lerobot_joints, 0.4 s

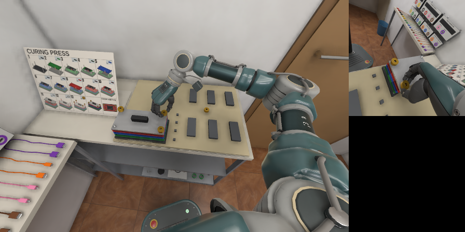R joints 74 49 -77 98 111 -72 -60, 484 -91 109, 0 0 -100, -23 97 0, 19, tips 14 31 124, 23 65 125, 6 65 124, -10 40 60, -21 40 54. Torso joints 607. Base. Head -17 53. Camera 125 -25 569, 57 -17 -80, -29 -96 0
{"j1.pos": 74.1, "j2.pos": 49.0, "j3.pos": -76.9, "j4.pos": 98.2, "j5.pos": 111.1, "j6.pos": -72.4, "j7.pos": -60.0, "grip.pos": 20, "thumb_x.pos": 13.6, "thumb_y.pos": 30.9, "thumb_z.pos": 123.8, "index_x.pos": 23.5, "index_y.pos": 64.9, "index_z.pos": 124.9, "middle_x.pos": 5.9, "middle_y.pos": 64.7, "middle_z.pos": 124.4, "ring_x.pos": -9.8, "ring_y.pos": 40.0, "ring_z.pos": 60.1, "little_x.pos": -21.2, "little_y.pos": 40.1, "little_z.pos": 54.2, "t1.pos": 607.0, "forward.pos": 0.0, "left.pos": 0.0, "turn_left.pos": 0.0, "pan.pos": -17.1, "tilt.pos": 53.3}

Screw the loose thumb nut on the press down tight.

{"j1.pos": 75.9, "j2.pos": 58.3, "j3.pos": -82.1, "j4.pos": 116.2, "j5.pos": 83.1, "j6.pos": -52.6, "j7.pos": -3.3, "grip.pos": 4, "thumb_x.pos": 17.9, "thumb_y.pos": 45.9, "thumb_z.pos": 119.8, "index_x.pos": 22.2, "index_y.pos": 57.5, "index_z.pos": 122.9, "middle_x.pos": 5.9, "middle_y.pos": 58.5, "middle_z.pos": 122.3, "ring_x.pos": -9.8, "ring_y.pos": 41.0, "ring_z.pos": 57.1, "little_x.pos": -21.2, "little_y.pos": 41.0, "little_z.pos": 52.2, "t1.pos": 607.1, "forward.pos": 0.0, "left.pos": 0.1, "turn_left.pos": 0.0, "pan.pos": -17.0, "tilt.pos": 53.3}
